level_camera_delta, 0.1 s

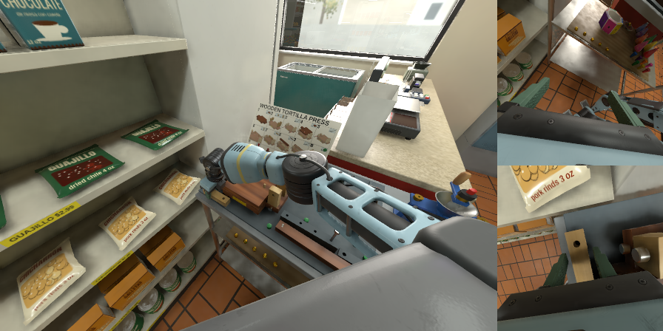R -155 565 468, -21 97 14, 56 0 83, 47. L -240 643 -11, 42 67 61, 90 -20 -39, 110. Base. Head -17 41. Camera 1421, 0 66 75, 100 0 0

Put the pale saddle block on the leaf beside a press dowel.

R499508501500500500500 L500500500 B500500500
